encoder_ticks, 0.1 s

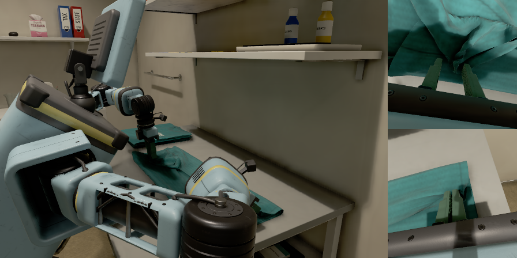R joints 135 70 -108 133 38 -63 78, 550 -294 807, 74 1 -67, 1 -100 0, 3. L joints 143 50 -97 131 95 -86 80, 428 188 838, 13 0 -99, 0 -100 0, 37. Torso joints 251. Base. Camera 55 -799 1236, 48 83 -27, 86 -50 0
3583,2839,819,3561,2479,1326,2939,3,3676,2613,945,3535,3125,1070,2963,37,251,0,0,2048

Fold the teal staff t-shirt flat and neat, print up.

3585,2840,820,3562,2483,1325,2937,4,3678,2595,956,3473,3209,1042,2917,37,249,0,0,2048
